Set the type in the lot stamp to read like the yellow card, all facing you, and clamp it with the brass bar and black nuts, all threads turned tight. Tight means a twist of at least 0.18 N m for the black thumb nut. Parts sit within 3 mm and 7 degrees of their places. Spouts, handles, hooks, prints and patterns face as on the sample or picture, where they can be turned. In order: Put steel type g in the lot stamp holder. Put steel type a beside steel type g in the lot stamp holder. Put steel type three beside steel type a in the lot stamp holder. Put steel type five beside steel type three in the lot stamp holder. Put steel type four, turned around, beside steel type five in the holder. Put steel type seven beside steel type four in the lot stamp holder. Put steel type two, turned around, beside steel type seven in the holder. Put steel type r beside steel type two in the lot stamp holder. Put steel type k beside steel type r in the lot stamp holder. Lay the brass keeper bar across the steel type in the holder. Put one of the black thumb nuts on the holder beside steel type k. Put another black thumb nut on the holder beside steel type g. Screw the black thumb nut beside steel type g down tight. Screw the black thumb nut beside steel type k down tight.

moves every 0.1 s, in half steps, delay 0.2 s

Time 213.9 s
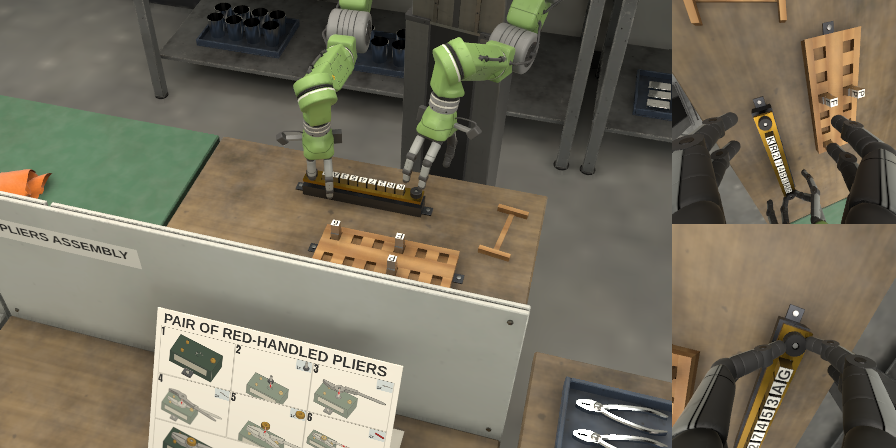C545 R484817603500599511495489599020t517495642i518531647m482561647r482439647e503765669 L543795580483597483448476418104t518560647i518440646m482439647r482561646e596765647

R500498497499514498500
R500498497499516498500
R500498497498514501500
R500498497498510501500
hold
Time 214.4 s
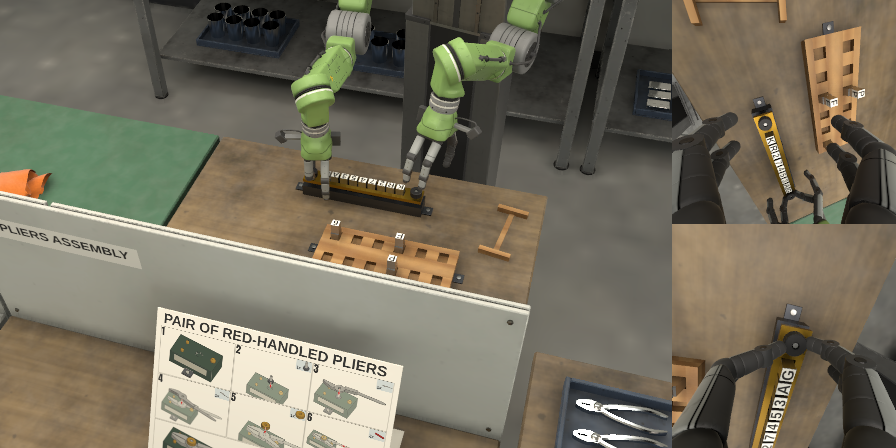C545 R484817602501599511508489599020t517495642i518531647m482561647r482439647e503766669 L543795580483597483448476418104t518560647i518440646m482439647r482561646e596765647

hold
R500498497500506500500
R500498497500512500500
R499498496500514500500
R498498497497514500500
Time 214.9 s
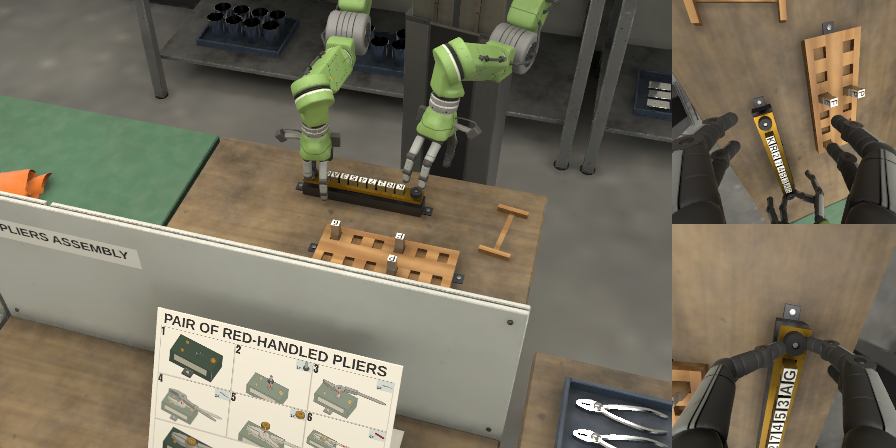C545 R484817602501599511512489599020t517495641i518531647m482561647r482439647e503766669 L543795580483597483448476418104t518560647i518440646m482439647r482561646e596765647

R499498498497516500500
R500498497498516501500
R500498497500516500500
R498498497500514500500
hold
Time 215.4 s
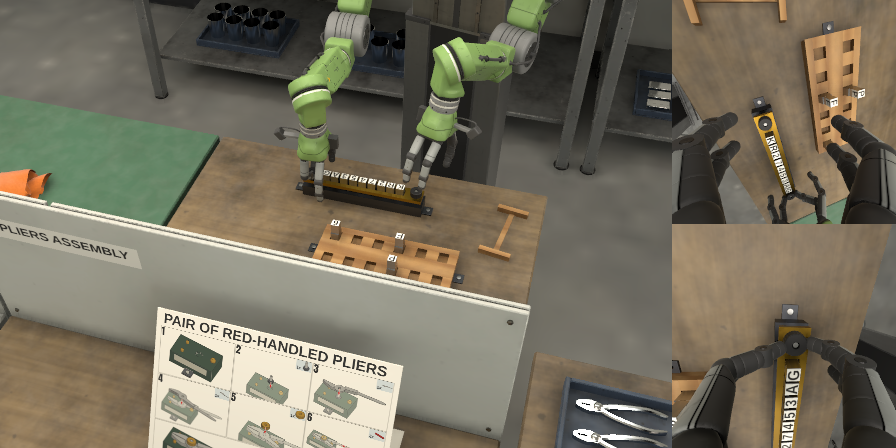C545 R483818601503599511525489596020t516496641i518531648m482561647r482439647e502766668 L543795580483597483448476418104t518560647i518440646m482439647r482561646e596765647

R497498500498504501500
hold
hold
R496498501500506500500
R493498501500512500500
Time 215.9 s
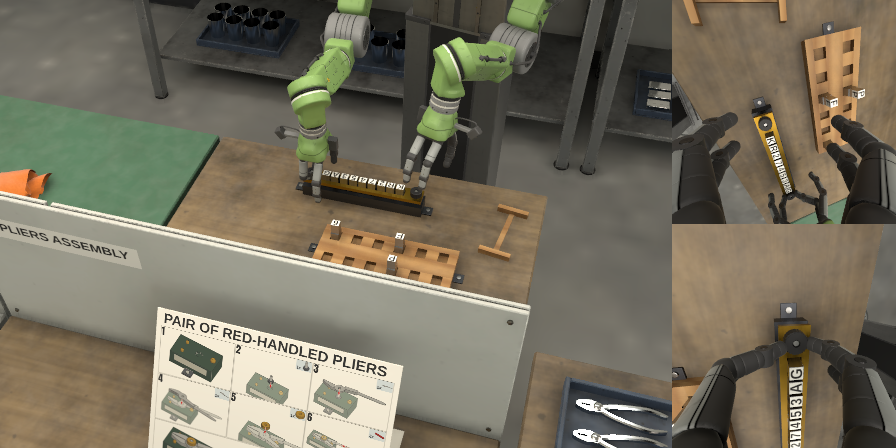C545 R483818601503599511531489595019t517496641i518531648m482561647r482439647e502766668 L543795580483597483448476418104t518560647i518440646m482439647r482561646e596765647

R491498502498514501500
R491498502498514501500
R491498502498514501500
R491498502500514500500
R491498502500514500500
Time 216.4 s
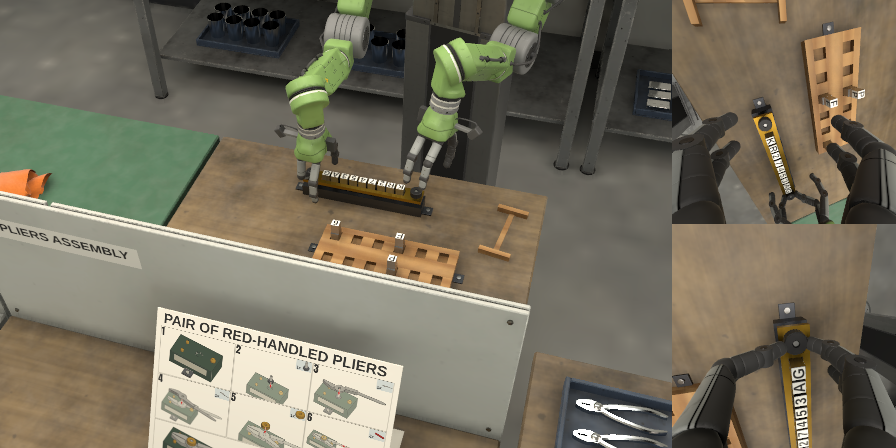C545 R483818601504599510540489591019t516496641i518531648m482561647r482439647e501767667 L543795580483597483448476418104t518560647i518440646m482439647r482561646e596765647

R493498501498514501500
R496498501498510501500
hold
hold
R496498501500506500500
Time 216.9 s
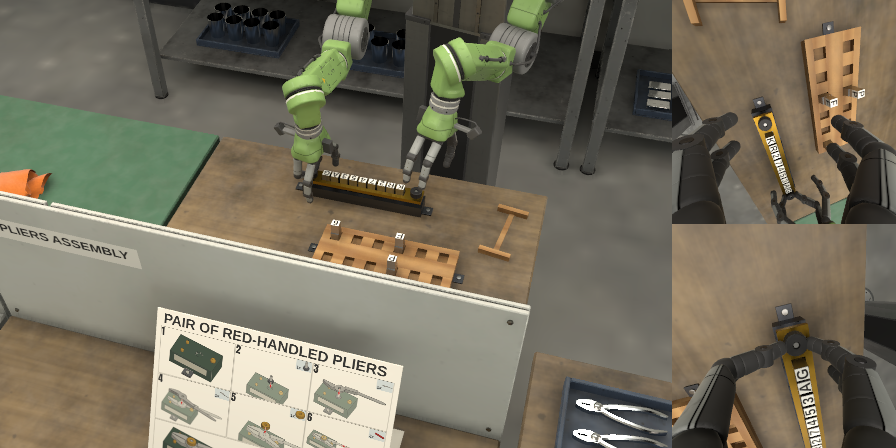C545 R482817601505599510549489587019t516496641i518531648m482561647r482439647e501767667 L543795580483597483448476418104t518560647i518440646m482439647r482561646e596765647

R494498502500510500500
R494498502498514501500
R494498502498514501500
R494498502500514500500
R494498502500514500500
